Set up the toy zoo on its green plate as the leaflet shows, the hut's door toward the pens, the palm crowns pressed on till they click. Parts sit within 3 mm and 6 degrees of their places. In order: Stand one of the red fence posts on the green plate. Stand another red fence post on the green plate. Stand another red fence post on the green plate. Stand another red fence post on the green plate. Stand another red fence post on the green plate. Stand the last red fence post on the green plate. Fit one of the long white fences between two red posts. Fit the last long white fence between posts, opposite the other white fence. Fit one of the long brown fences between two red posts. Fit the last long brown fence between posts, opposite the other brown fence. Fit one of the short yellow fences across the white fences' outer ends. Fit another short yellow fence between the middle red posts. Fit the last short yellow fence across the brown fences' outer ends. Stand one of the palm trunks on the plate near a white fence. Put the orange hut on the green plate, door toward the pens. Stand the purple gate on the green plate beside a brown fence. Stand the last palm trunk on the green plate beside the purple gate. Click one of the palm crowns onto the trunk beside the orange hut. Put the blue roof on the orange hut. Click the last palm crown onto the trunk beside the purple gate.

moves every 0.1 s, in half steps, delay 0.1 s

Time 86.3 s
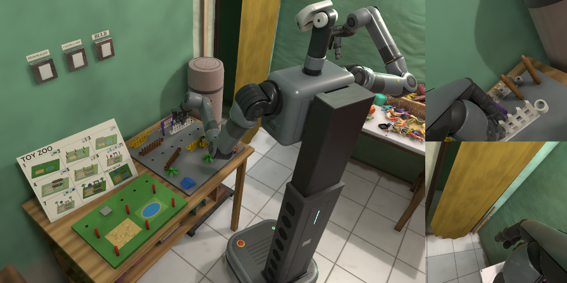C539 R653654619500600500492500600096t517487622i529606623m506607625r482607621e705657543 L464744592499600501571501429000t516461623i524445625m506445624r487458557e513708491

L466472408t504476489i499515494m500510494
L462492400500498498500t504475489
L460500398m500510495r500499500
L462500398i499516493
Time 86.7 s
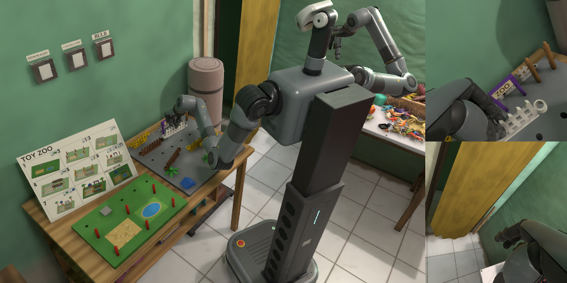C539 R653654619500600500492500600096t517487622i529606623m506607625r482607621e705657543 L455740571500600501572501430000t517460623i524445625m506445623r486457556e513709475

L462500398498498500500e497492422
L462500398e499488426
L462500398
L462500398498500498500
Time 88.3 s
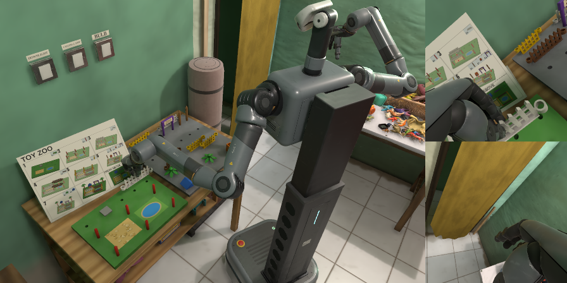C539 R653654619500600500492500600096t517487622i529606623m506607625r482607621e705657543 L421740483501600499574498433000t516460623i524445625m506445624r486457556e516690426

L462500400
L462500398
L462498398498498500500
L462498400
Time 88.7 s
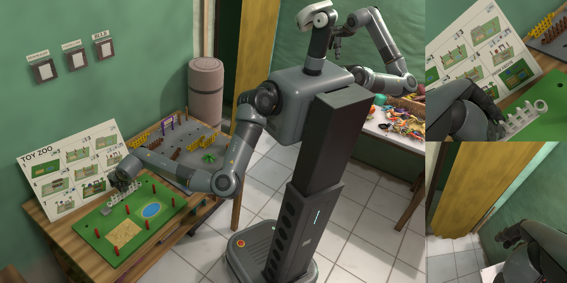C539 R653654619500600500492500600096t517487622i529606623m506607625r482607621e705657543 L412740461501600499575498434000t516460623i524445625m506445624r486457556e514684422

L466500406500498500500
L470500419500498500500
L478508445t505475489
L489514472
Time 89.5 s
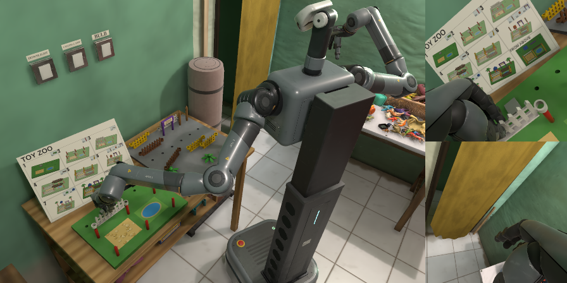C539 R653654619500600500492500600096t517487622i529606623m506607625r482607621e705657543 L405743442502600498575498434000t517460623i524445625m506445624r486457556e508681423

hold
hold
L500510498502500496500
L500520498504500492500
L498524498
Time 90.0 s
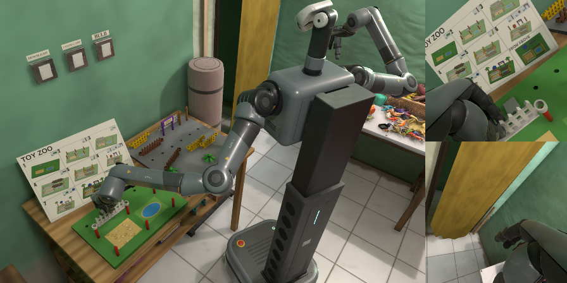C539 R653654619500600500492500600096t517487622i529606623m506607625r482607621e705657543 L405745442505600500575496434000t517460623i524445625m506445624r486457556e506681424

L498526500
L500530500
L502532500
L500534500
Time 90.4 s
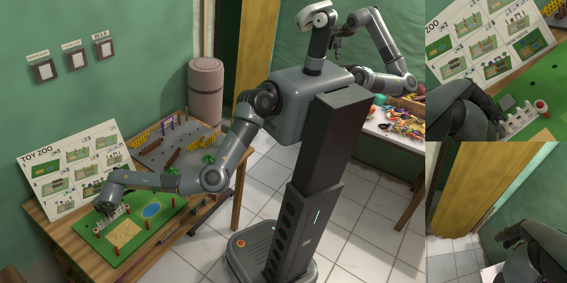C539 R653654619500600500492500600096t517487622i529606623m506607625r482607621e705657543 L405751442505600500575496434000t517460623i524445625m506445624r486457556e505683426

L500534500
L500532500
L500528502
L500516500
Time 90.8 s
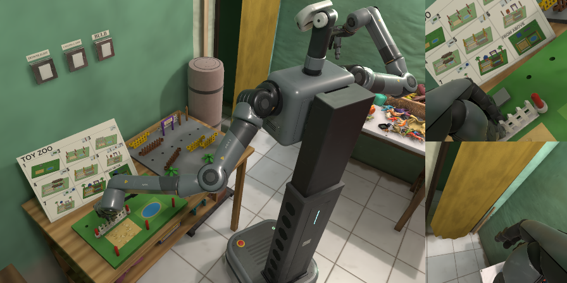C539 R653654619500600500492500600096t517487622i529606623m506607625r482607621e705657543 L405758442505600500575496434000t517460623i524445625m506445624r486457556e503685429

hold
hold
hold
Lt504481492i499512495m500507496
Lt501493498i500504499m500503499
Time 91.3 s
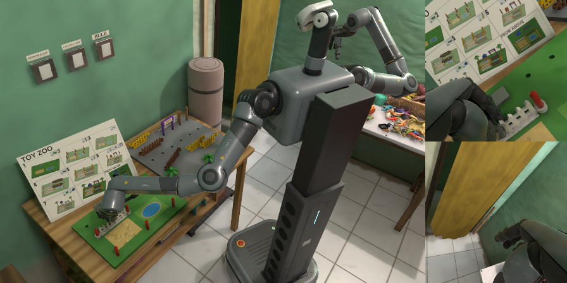C539 R653654619500600500492500600096t517487622i529606623m506607625r482607621e705657543 L405759442505600500575496434000t517461623i524445625m506445624r486457556e503685430

Lt500501500i500499500m500499500
Lt500501500i500499500m500499500
Lt500501500i500498500m500498500
Lt500502500i500498500m500497500
Lt500505499i501493499m500494500r500501502
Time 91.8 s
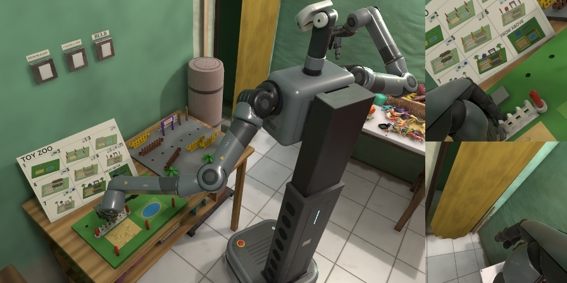C539 R653654619500600500492500600096t517487622i529606623m506607625r482607621e705657543 L405759442505600500575496434005t516463624i524442625m506443624r486457556e503685430

Lt500508499i501492499m500492500r500501505
Lt500506500i501494500m500495501r500501505
Lr500501505
L500496500r500501505
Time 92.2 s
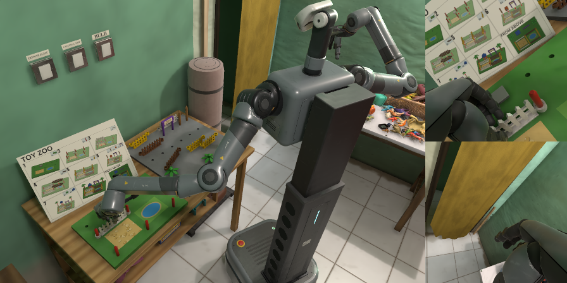C539 R653654619500600500492500600096t517487622i529606623m506607625r482607621e705657543 L405759442505600500575496434019t516471623i525435625m506436625r487459563e503685430

L500486500r500501504
L500472500i500501500r500501503
L500446500
L502424504
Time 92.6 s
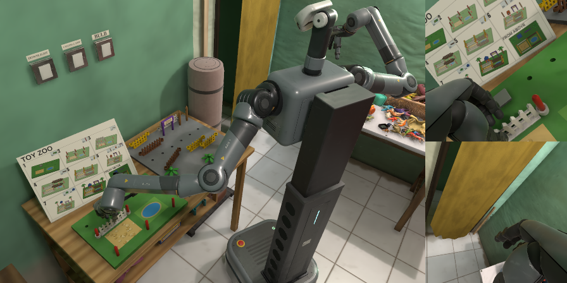C539 R653654619500600500492500600096t517487622i529606623m506607625r482607621e705657543 L405752442505600500575496434019t516471624i525435625m506436625r487460566e505684427

L507420526
L512430551
L517456577
L520484595500502500500
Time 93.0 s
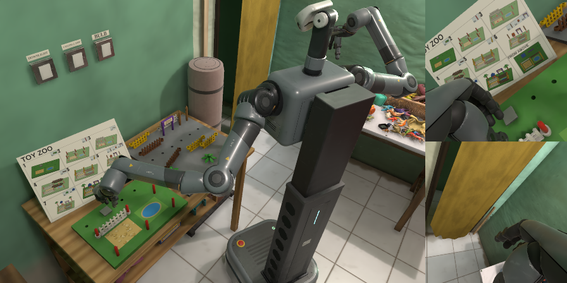C539 R653654618500600500492500600096t517487622i529606623m506607625r482607621e705657543 L407738452505600500575496434019t516471624i525436625m506436625r487460567e509681422

L522500603
L522502603502502502500
L522500603502502502500
L524500603
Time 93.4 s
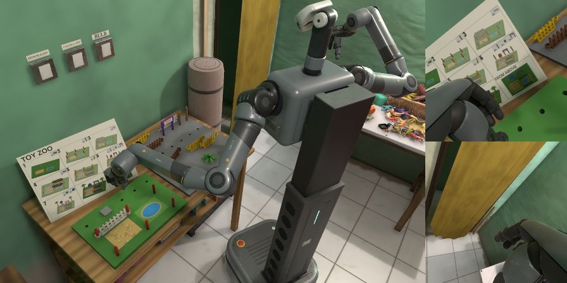C539 R653654619500600500492500600096t517487622i529606623m506607625r482607621e705657543 L412738475504600500574497433019t516471624i525436625m506436625r487460567e510685425

L524500603500502500500
L522500603
L522500603500502500500
L522502601500504502500
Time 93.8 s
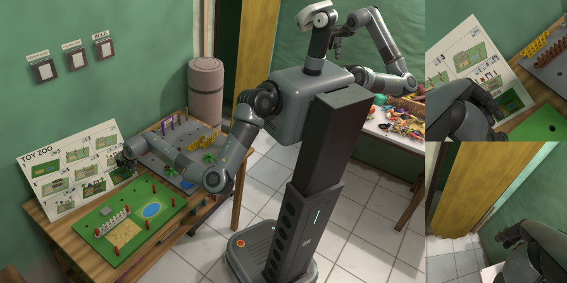C539 R653654619500600500492500600096t517487622i529606623m506607625r482607621e705657543 L418738497504600500574497432019t516471624i525436625m506436625r487460567e507690432

L522500601
L524500603
L524500603
L524500601502502502500
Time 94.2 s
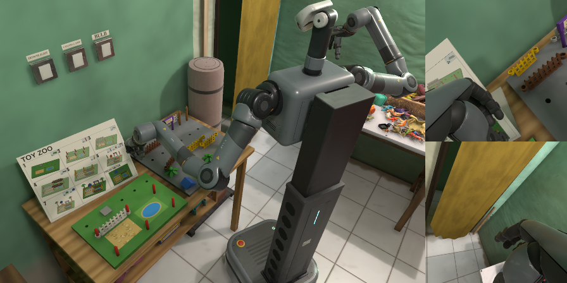C539 R653654619500600500492500600096t517487622i529606623m506607625r482607621e705657543 L423738520503600500573498431019t516471624i525436625m506436625r487460567e503695442

L522500601
L522500601500502500500
L522500603500502500500
L524500603500502502500
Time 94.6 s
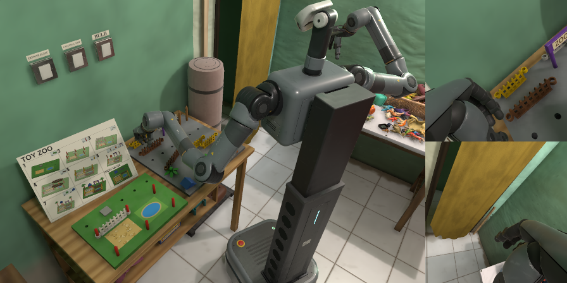C539 R653654619500600500492500600096t517487622i529606623m506607625r482607621e705657543 L429738545502600500572499430019t516471624i525436625m506436625r487460567e499699455

L524500603500502502500
L522498601
L524498601502502502500
L524500601
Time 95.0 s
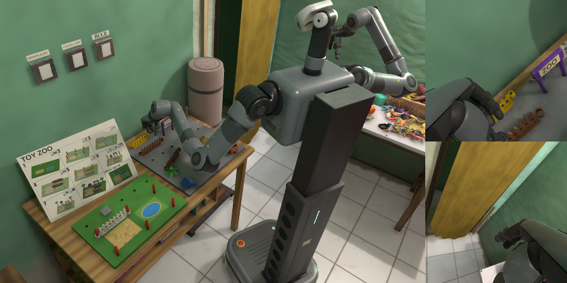C539 R653654619500600500492500600096t517487622i529606623m506607625r482607621e705657543 L433738565501600500571499429019t516471624i525436625m506436625r487460567e496701472

L522500601500502502500
L522500601500502502500
L524500603
L522498603502502500500
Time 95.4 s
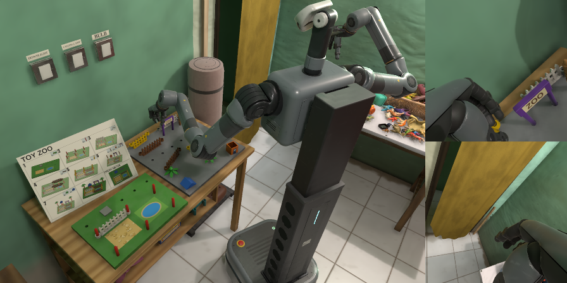C539 R653654619500600500492500600096t517487622i529606623m506607625r482607621e705657543 L439738587501600500570500428019t516471624i525436625m506436625r487460567e495699490

L522498601
L522500601502502502500
L524506601
L520518593502502502500
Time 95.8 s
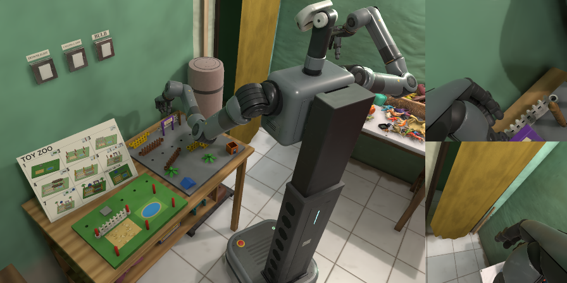C539 R653654619500600500492500600096t517487622i529606623m506607625r482607621e705657543 L444738610500600500569500427019t516471624i525436625m506436625r487460567e497693510

L515544567
L508564538
L501558514
L500538502
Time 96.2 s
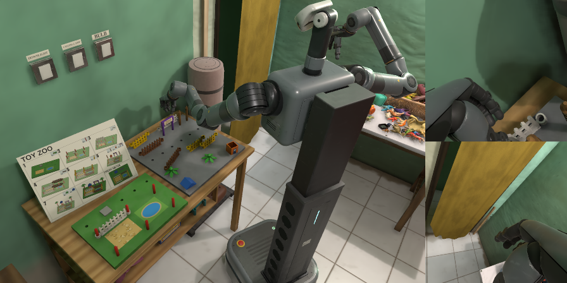C539 R653654619500600500492500600096t517487622i529606623m506607625r482607621e705657543 L446749620500600500568500427018t516471624i525436625m506436625r487460567e500688521

L498518496
L500506498
hold
hold
L500508500t501498500i500502500m500501500
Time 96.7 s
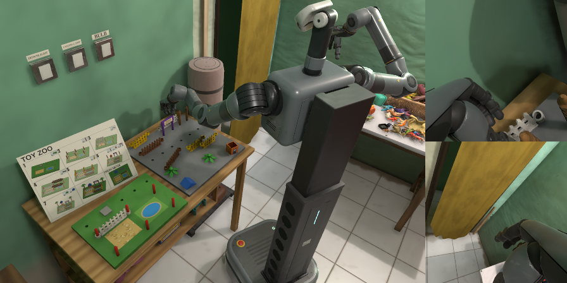C539 R653654619500600500492500600096t517487622i529606623m506607625r482607621e705657543 L446751620500600501568501427018t516471624i525436625m506436625r487460567e501688522

L500516502t501494499i500504499m500503499r500500499
L502526502498502500500t500498500i500502500m500501500r500500501
L502534500t500495499i500503499m500503499r500500499
L500530500t500502500i500499500m500500501r500500501
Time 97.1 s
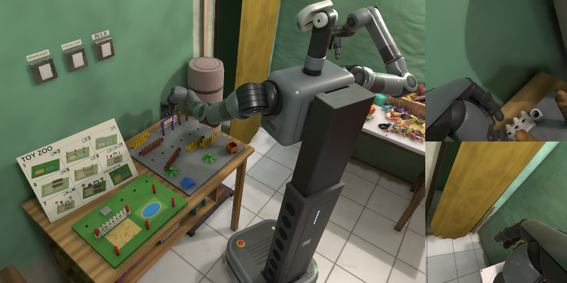C539 R653654619500600500492500600096t517487622i529606623m506607625r482607621e705657543 L447757620500600500567500426012t517467623i525439625m506438624r487460567e502686525

L498520500i500499500
L500508500
hold
Lm500500499
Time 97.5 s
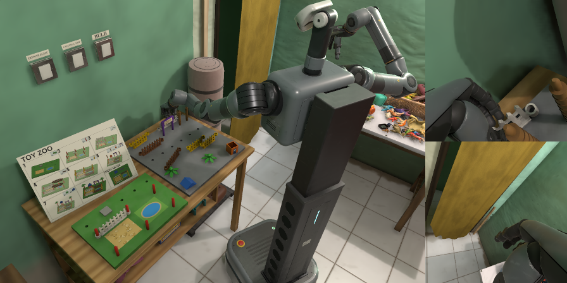C539 R653654619500600500492500600096t517487622i529606623m506607625r482607621e705657543 L447760620500600500567500426014t517469623i525438624m506438625r487460567e503685527

hold
Lt500499500i500502500m500504499
Lt500497500i500504500m500505500
Li500505500
Lt500497500i500505500m500504500
